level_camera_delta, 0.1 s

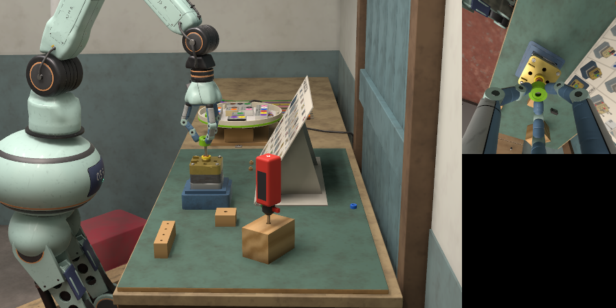R -80 501 1787, 1 100 -2, 100 -1 -9, 25, tips 0 -22 146, 17 10 146, -19 10 146. Base. Camera 693, -1 29 96, 100 2 0

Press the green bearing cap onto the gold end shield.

R500502501494500498485t500510496i487492493m512493494
